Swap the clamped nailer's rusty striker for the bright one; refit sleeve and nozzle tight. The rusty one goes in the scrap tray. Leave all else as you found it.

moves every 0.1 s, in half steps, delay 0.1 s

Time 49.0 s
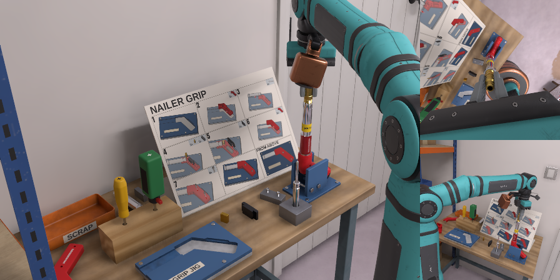C529 R554639553500600500600500494018

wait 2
R500496496
hold
R500494496
R500476496
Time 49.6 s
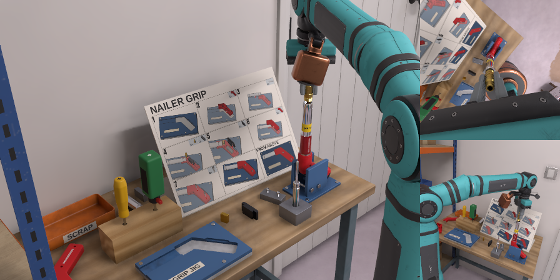C529 R554638553500600500600500494018

R502454498
R502432498
R500424496
R489442483
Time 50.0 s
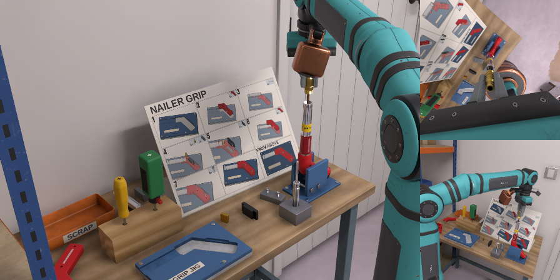C529 R554631553500600500600500494018

R474472463
R452516435
R433552412
R422584397
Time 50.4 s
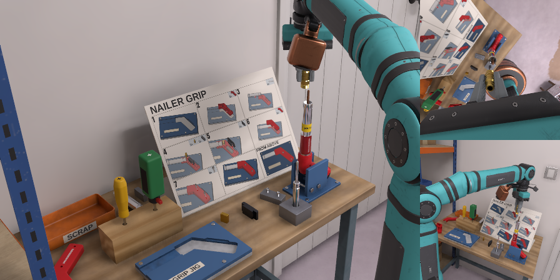C529 R547632544500600500600500494018

R417604391500502502500
R420620393
R424630396500504502500
R428638405
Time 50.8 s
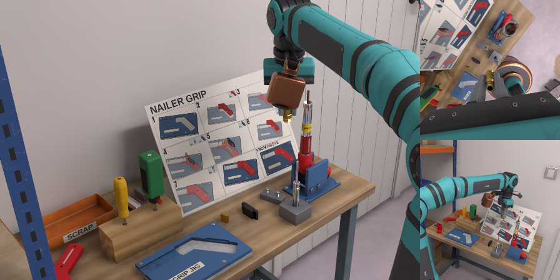C529 R535650528500600500600500493018

R432646411498504502500
R440654420
R446660428
R457666441
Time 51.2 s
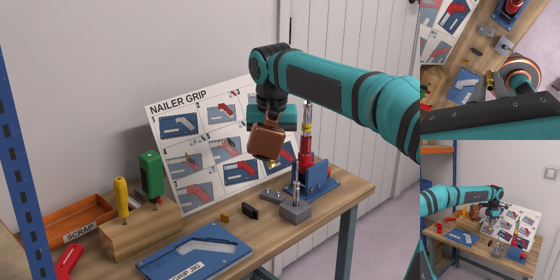C529 R525674516500600500600500491018

R466666453
R479654468
R488634481
R495608490
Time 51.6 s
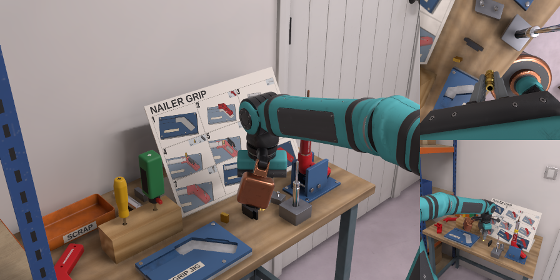C529 R522697512500600500600500491018

R497586494
R500562496
R500540498
hold
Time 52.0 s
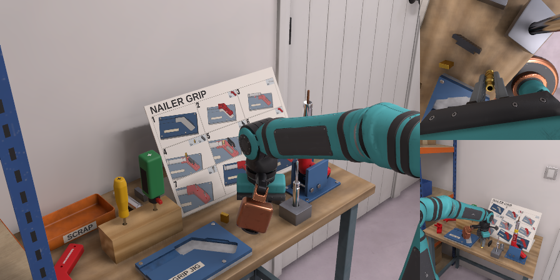C529 R522707511499600500600500491018

hold
hold
hold
hold
R500500498500500500516
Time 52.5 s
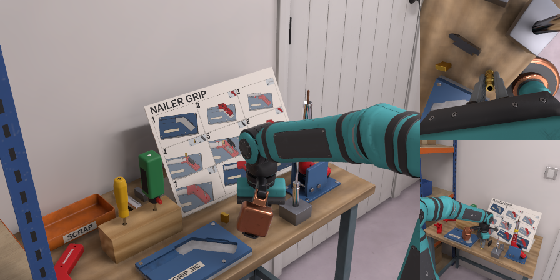C529 R522708511499600500600501491018

hold
hold
hold
R502486498
R502468498
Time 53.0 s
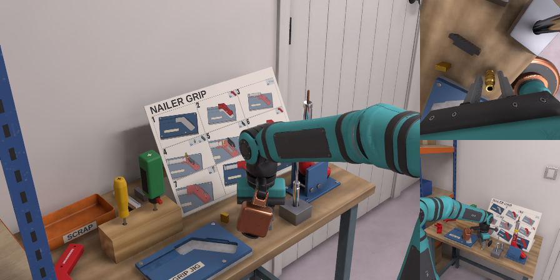C529 R522708511499600499600501491034

R502442498
R500420498
R504396502502502500500
R511374509502504500500
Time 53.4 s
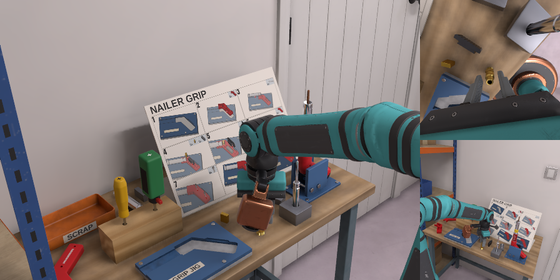C529 R522698512499600500600501491034

R524356522500508500500
R538346537500512500500
R552344553500514498500
R562346565500518498500
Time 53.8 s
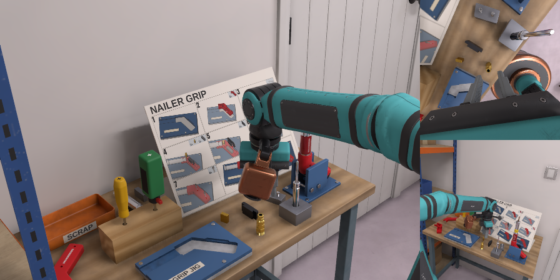C529 R525679515499600500599501487034

R571352577500520498500
R577358585500522498500
R579366593502522500500
R582372601502522498500
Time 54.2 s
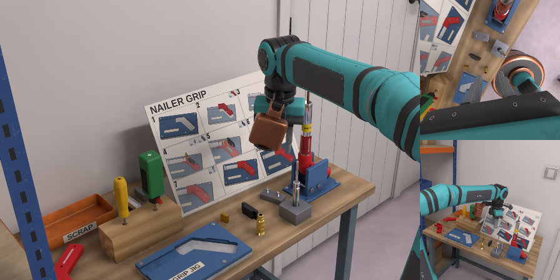C529 R536656527499600499597501477034

R582380605501518498500
R581390610501516498500
R573410601
R559440584502508499500
